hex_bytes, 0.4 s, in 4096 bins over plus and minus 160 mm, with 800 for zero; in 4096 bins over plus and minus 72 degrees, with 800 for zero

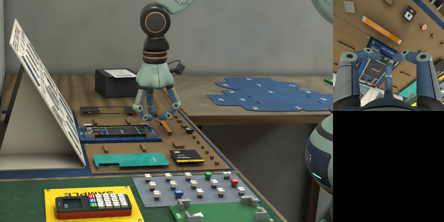R -8 391 1352, 5 100 6, 26 5 -97, 25, tips 0 -25 133, 15 9 133, -16 9 133. Base. Camera 435, 1 26 96, 100 -6 0

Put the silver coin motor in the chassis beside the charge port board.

BB697E8457CF7A87E4F628008467FE7D77DD7FC8397E07FD800800800
